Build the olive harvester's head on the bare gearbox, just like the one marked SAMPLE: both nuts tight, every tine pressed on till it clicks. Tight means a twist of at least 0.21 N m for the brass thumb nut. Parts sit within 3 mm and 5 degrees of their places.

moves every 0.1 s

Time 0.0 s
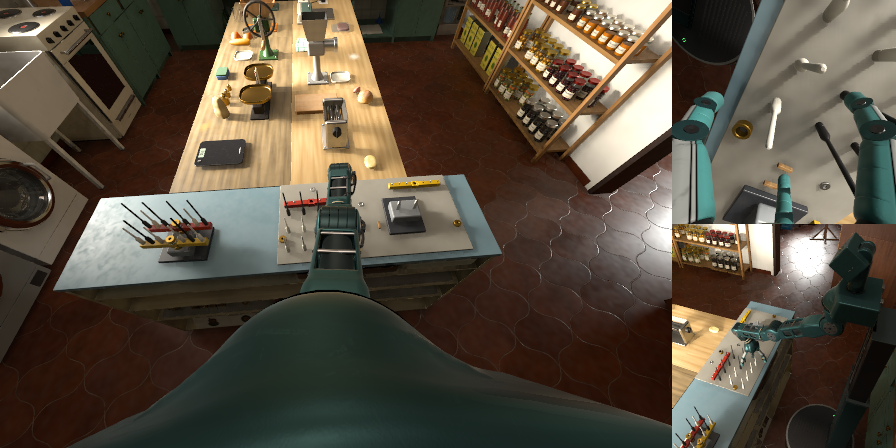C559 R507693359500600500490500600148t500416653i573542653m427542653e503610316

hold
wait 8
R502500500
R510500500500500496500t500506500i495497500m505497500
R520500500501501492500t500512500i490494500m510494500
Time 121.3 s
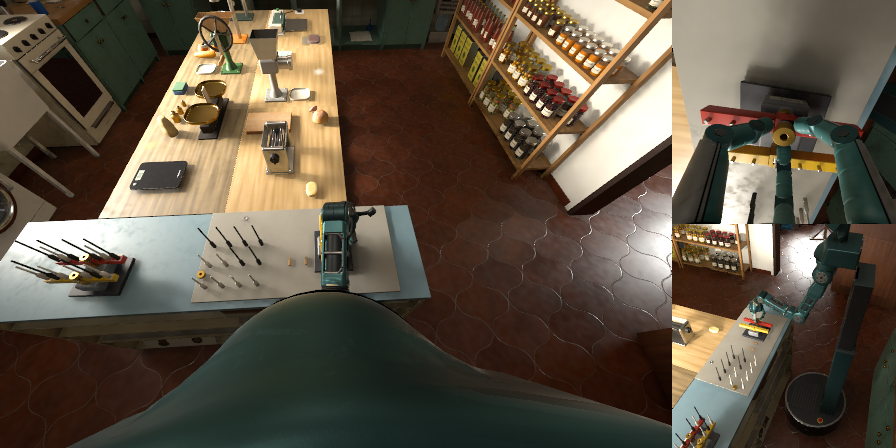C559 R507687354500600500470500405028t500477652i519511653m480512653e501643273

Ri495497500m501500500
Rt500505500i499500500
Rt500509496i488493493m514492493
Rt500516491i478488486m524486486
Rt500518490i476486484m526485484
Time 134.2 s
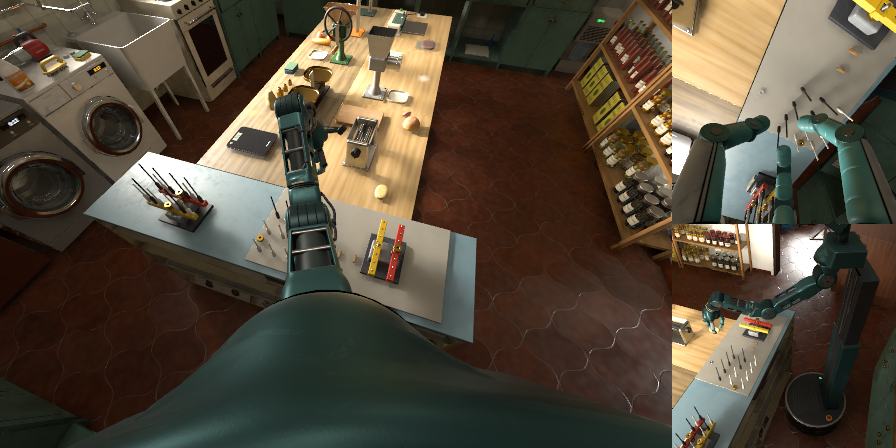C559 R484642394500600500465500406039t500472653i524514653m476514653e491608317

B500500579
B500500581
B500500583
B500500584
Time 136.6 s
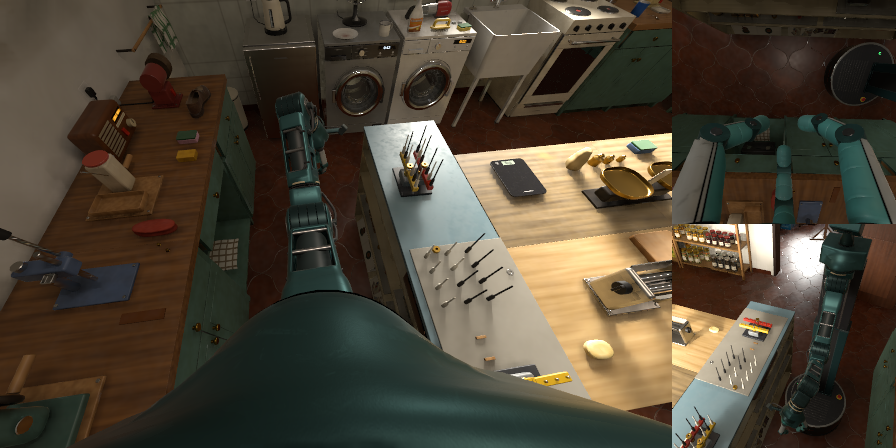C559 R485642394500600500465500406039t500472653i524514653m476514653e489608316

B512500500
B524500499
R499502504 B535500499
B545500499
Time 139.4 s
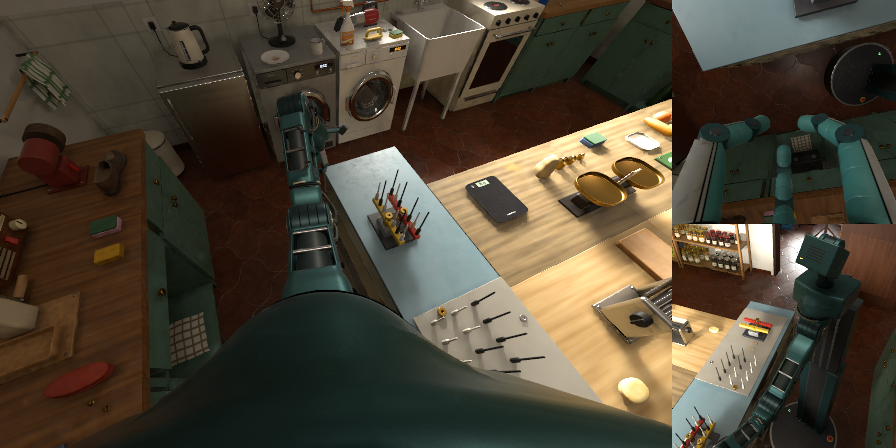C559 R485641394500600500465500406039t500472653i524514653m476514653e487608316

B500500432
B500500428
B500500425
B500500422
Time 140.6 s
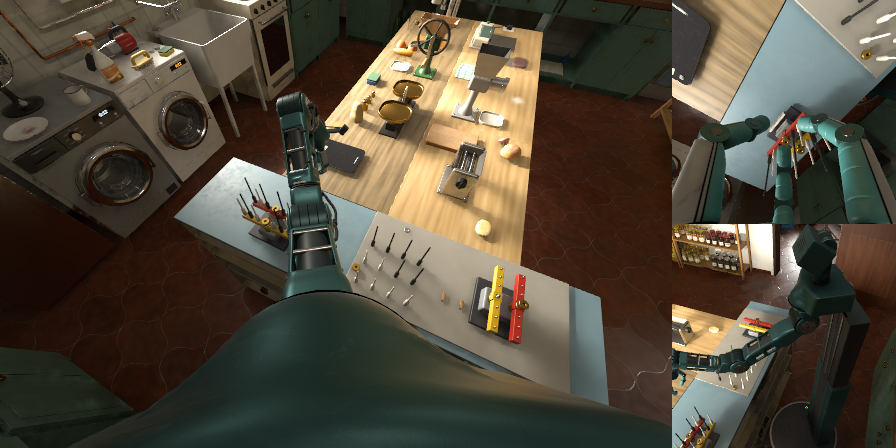C559 R485642394500600500465500407039t500472653i524514653m476514653e486608316

B500500418
B500500420
B500500424
B500500427
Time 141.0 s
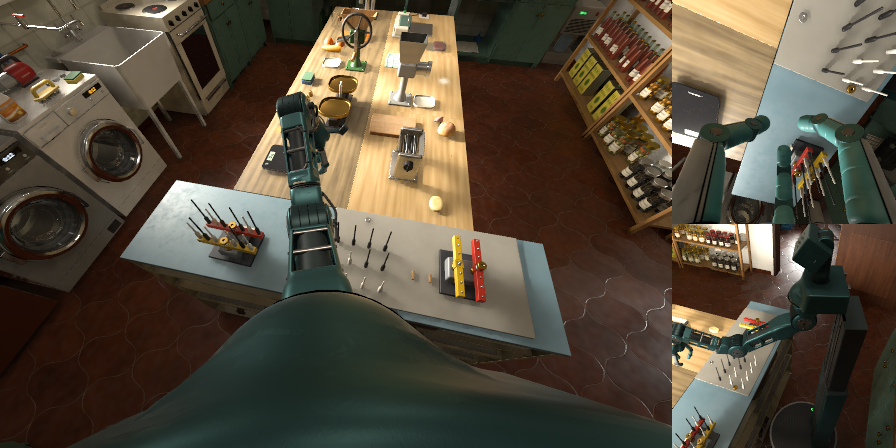C559 R485642394500600500465500407039t500472653i524514653m476514653e487608316

B500500431
B500500435
B500500440
B500500444
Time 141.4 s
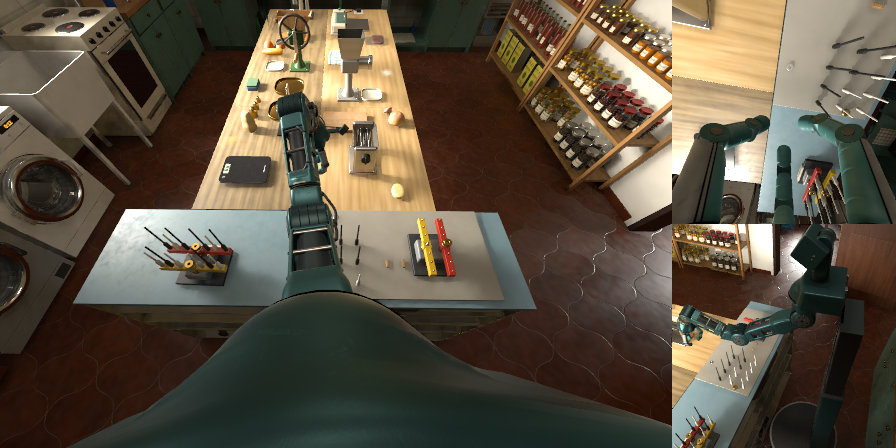C559 R485642394500600500465500407039t500472653i524514653m476514653e487608316

B500500450
B500500456
R499500500 B500500462
B500500468
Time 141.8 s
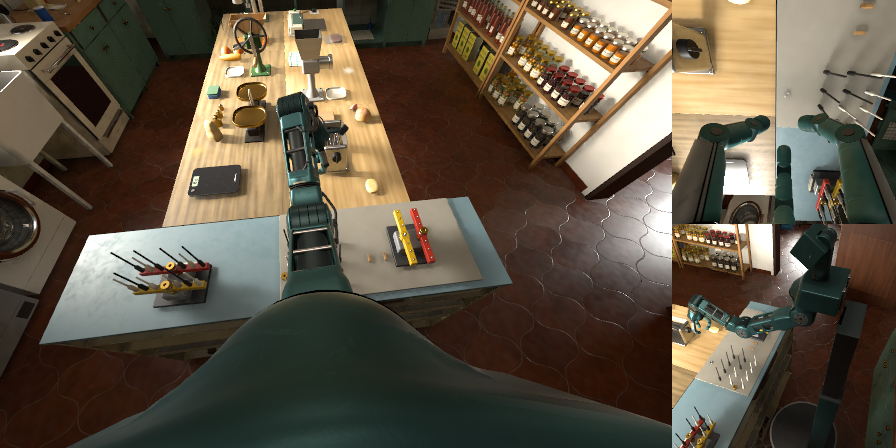C559 R485642394500600500465500407039t500472653i524514653m476514653e488608316

B500500474
R499499500 B500500481
B500500488
R498500499500499500500 B500500495
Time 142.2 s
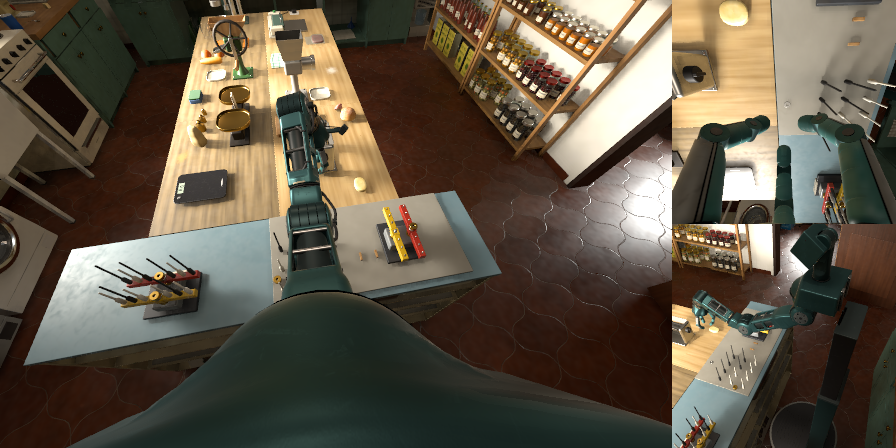C559 R485642394500600500465500406039t500472653i524514653m476514653e489608316

hold
hold
hold
hold
hold
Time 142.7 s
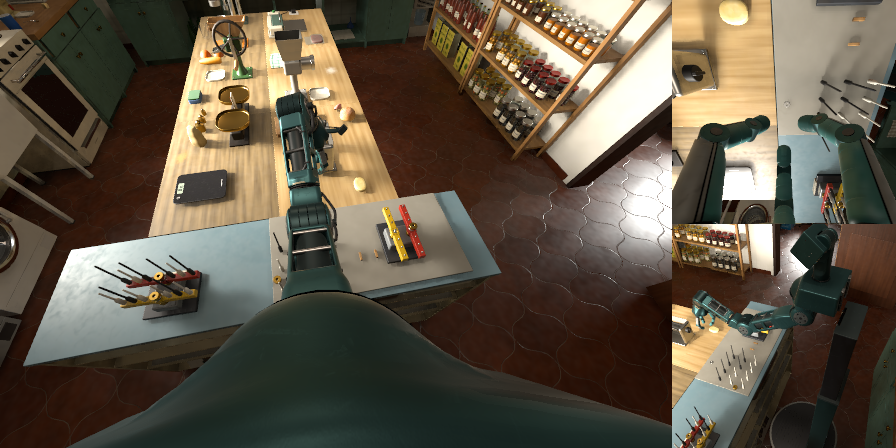C559 R485642394500600500465500406039t500472653i524514653m476514653e489608316

R496510498t500502500i499499500m501499500
R490521496t500508497i491495496m509495496
R485532495t500503500i498499500m502499500
R482540494500501500500t500507498i492495497m508495497
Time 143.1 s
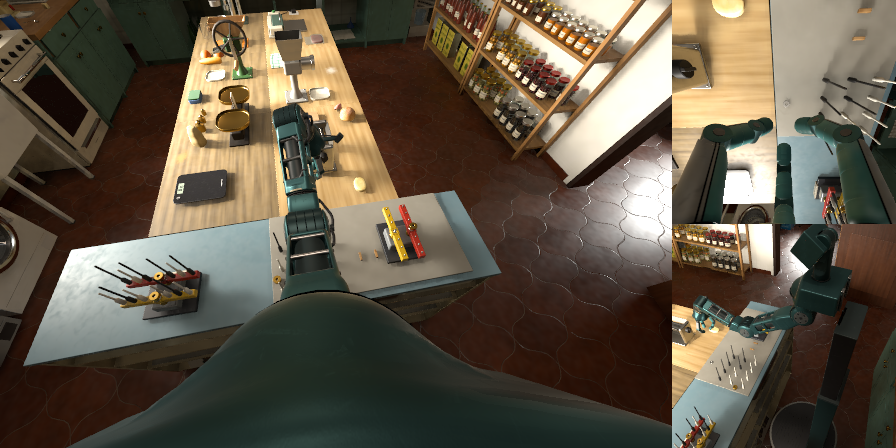C559 R481650392500600500465500406028t500477651i519511651m481511651e487611314

R479545493t500513495i483490492m517490492
R479547492500501500500t500502499i498499499m502499499
R481545492t500495502i506503503m494504503
R484539494501501500500
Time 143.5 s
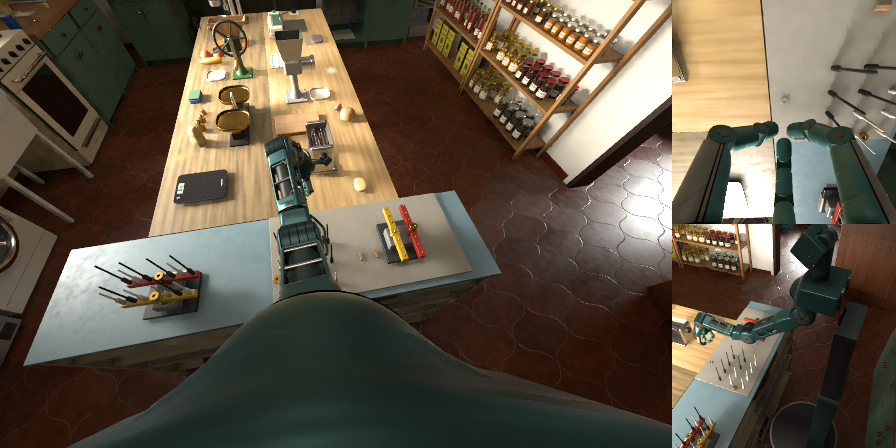C559 R473667389500600499464499407011t500484649i511506648m489506648e483616309

R488530496
R493521497
R497511499
hold
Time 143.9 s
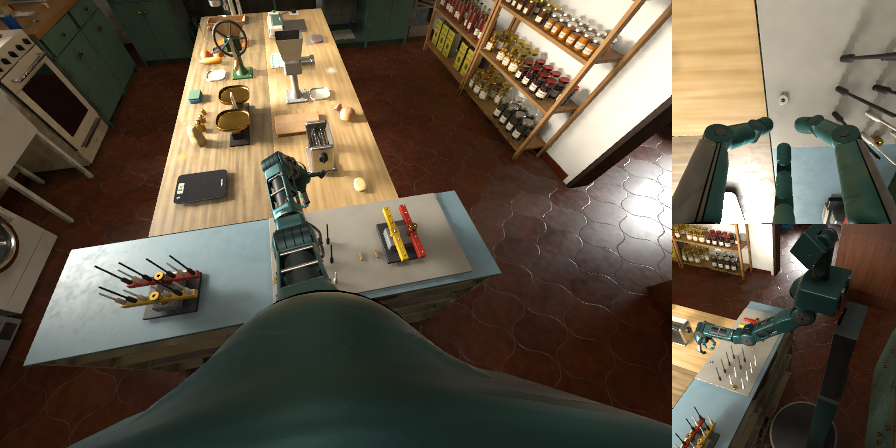C559 R469679388500600500463500407030t500476652i520512652m480512652e482616308

hold
hold
hold
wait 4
R500501501
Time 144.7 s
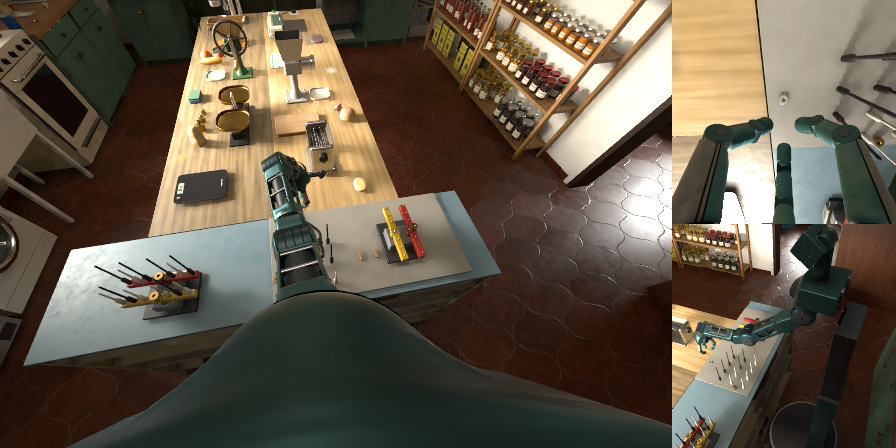C559 R469679388500600500463500407030t500476652i520512652m480512652e482616308

R500507501e500506501
R500516500e500516501
R500524499e500521500
R500526500e500519501
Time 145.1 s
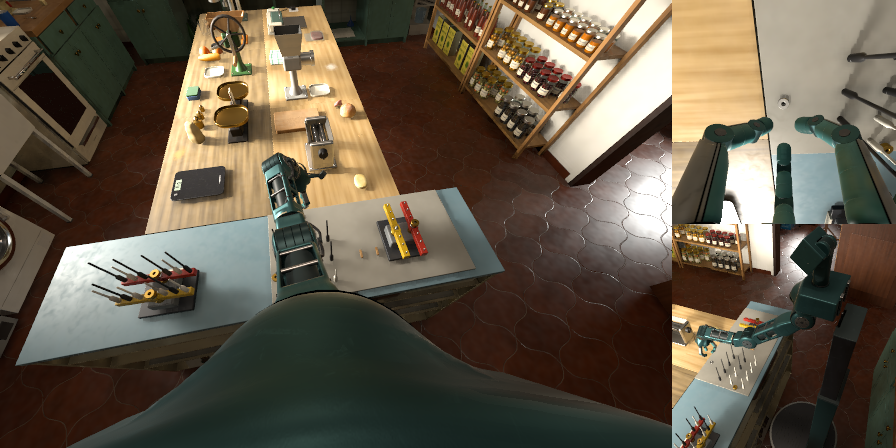C559 R469681388500600500463500407030t500476652i520512652m480512652e482615309

R500522501e500518501
R500518500e500519501
R500517500e500520500
R500520499e500520500
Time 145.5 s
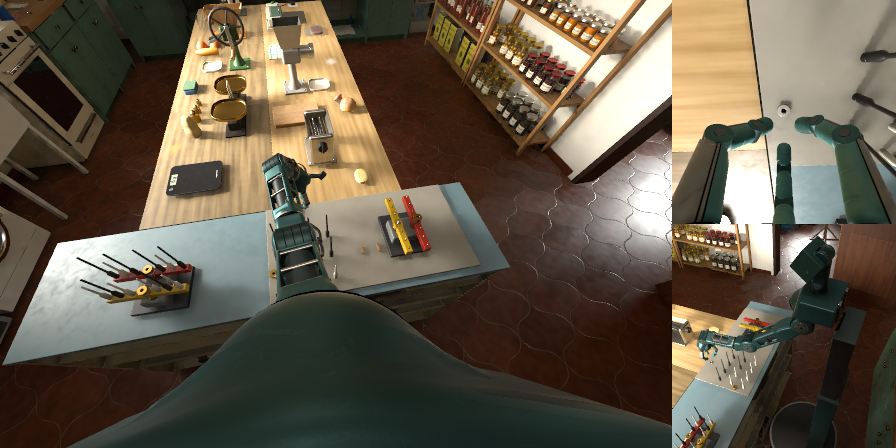C559 R469681388500600500463500407030t500476652i520512652m480512652e481615309

R500519500e500519500
R500516500e500520500
R500510500e500518500
hold
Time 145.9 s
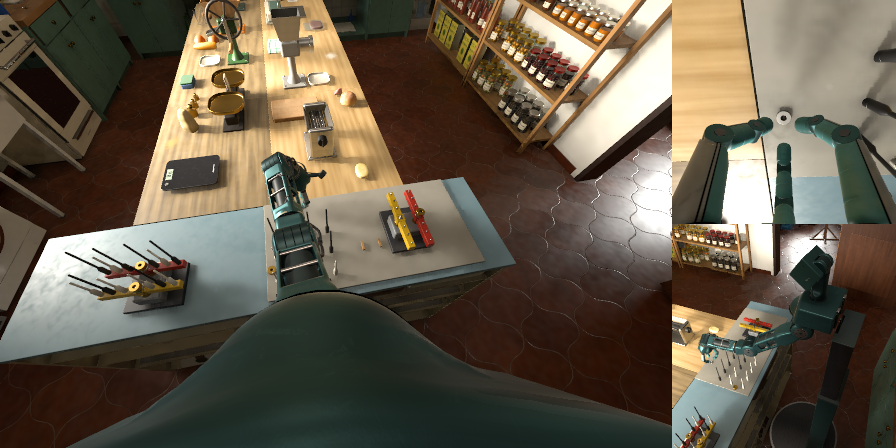C559 R469679388500600500463500407030t500476652i520512652m480512652e482616308

hold
hold
hold
hold
R501504501
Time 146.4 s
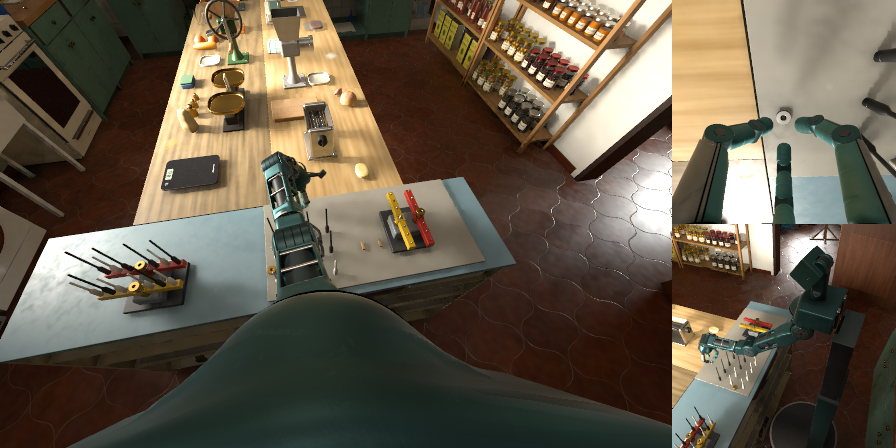C559 R469679388500600500463500407030t500476652i520512652m480512652e482616309

R502508501500501500500
R502512501
R501514500
R500513500
